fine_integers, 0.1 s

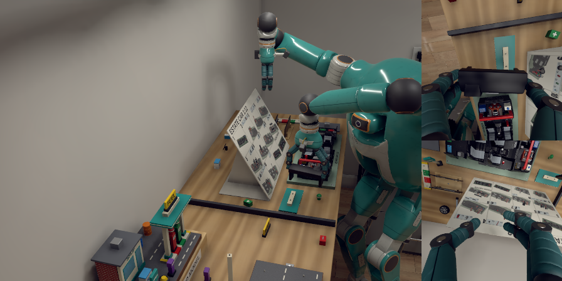R 386 -292 1130, 0 -1 -100, 51 86 -1, 40, tips 0 -29 145, 12 28 147, -12 28 147. L 441 44 936, 1 1 -100, 56 -83 0, 105, tips 0 63 146, 12 -60 147, -12 -59 147. Base. Camera 1229 1018 1688, -37 -81 -46, -90 44 -6
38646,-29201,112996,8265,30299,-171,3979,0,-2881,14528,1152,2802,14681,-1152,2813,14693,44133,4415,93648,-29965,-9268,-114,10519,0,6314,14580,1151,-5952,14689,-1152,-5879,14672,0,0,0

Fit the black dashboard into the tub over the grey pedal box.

38642,-29211,112997,8266,30296,-165,3954,0,-2840,14525,1151,2812,14676,-1151,2823,14687,39503,-86,94548,-29779,-10072,-37,9022,0,3216,14633,1151,-3530,14754,-1151,-3353,14687,17,15,-1
